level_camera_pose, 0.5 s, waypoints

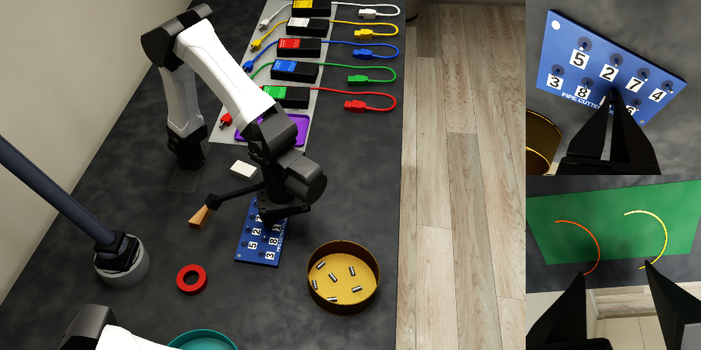R -11 668 96, 1 100 1, 10 -1 99, 75. L -58 759 526, 7 100 1, -5 0 100, 8. Camera 788, -7 75 65, 100 9 0
R497667274501600501510499599075 L486690381507600501495500600008

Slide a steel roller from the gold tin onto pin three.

L485687381507600501495500600021
